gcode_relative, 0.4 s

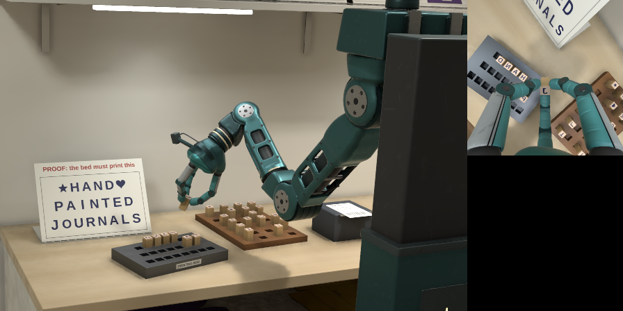R 559 191 126, 29 30 -91, 41 -90 -16, 17, tips 0 -17 152, 15 8 152, -14 8 152. Base. Camera -1148 892 649, 88 -42 -22, -42 -90 5

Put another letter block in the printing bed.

G91 G1 X-83.1 Y-19.5 Z-19.8 A-4.6 B15.0 C-28.0 S2.4
